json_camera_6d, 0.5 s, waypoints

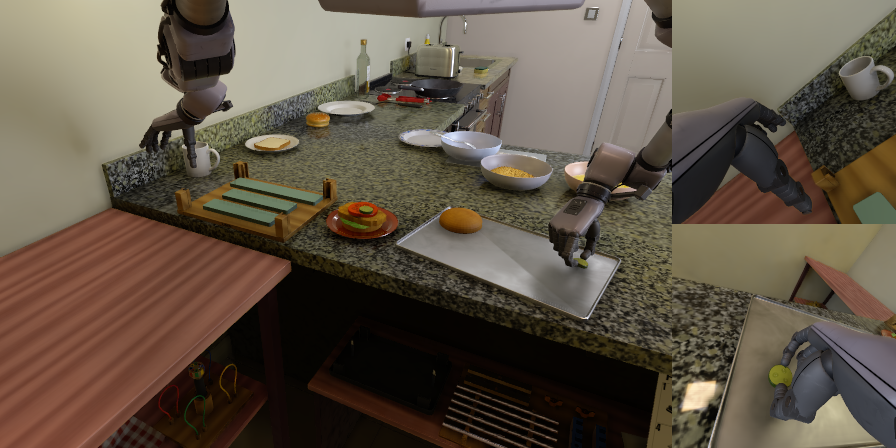R 510 84 944, 11 94 32, -89 24 -40, 14, tips 15 25 108, 22 64 109, 5 44 68, -12 41 61, -27 39 55. L -401 -174 1115, -20 83 53, 84 42 -34, 96, tips 15 12 123, 26 -105 124, 5 -106 125, -16 -106 122, -40 -102 103. Base. Camera 530, -1 -88 -47
{"right": {"position": [0.510, 0.084, 0.944], "rotation": [0.451, 0.236, -0.861, -0.886, 0.239, -0.398], "gripper": 0.014, "thumb": [0.015, 0.025, 0.108], "index": [0.022, 0.064, 0.109], "middle": [0.005, 0.044, 0.068], "ring": [-0.012, 0.041, 0.061], "little": [-0.027, 0.039, 0.055]}, "left": {"position": [-0.401, -0.174, 1.115], "rotation": [0.499, -0.375, 0.781, 0.842, 0.422, -0.336], "gripper": 0.096, "thumb": [0.015, 0.012, 0.123], "index": [0.026, -0.105, 0.124], "middle": [0.005, -0.106, 0.125], "ring": [-0.016, -0.106, 0.122], "little": [-0.040, -0.102, 0.103]}, "base": [0.000, 0.000, 0.000]}

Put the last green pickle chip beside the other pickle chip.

{"right": {"position": [0.510, 0.080, 0.942], "rotation": [0.451, 0.237, -0.861, -0.886, 0.238, -0.398], "gripper": 0.009, "thumb": [0.015, 0.028, 0.107], "index": [0.022, 0.061, 0.109], "middle": [0.005, 0.044, 0.068], "ring": [-0.011, 0.041, 0.061], "little": [-0.027, 0.039, 0.055]}, "left": {"position": [-0.401, -0.174, 1.115], "rotation": [0.499, -0.374, 0.781, 0.842, 0.422, -0.336], "gripper": 0.096, "thumb": [0.015, 0.012, 0.123], "index": [0.026, -0.105, 0.124], "middle": [0.005, -0.106, 0.125], "ring": [-0.016, -0.106, 0.122], "little": [-0.040, -0.102, 0.103]}, "base": [0.000, 0.000, 0.000]}
